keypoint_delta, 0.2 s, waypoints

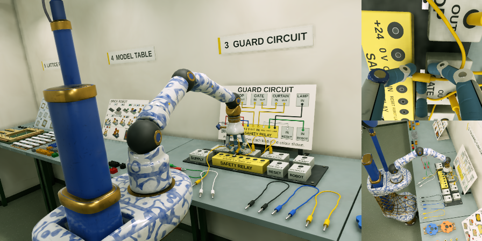R 214 519 1387, 0 100 0, 92 0 39, 22, tips 0 -19 147, 17 10 147, -17 9 147. Base. Camera 1322, -3 24 97, 99 12 0

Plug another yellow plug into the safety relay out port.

R500502500517501507484501493t500505500i497498500m506497499 B500500500
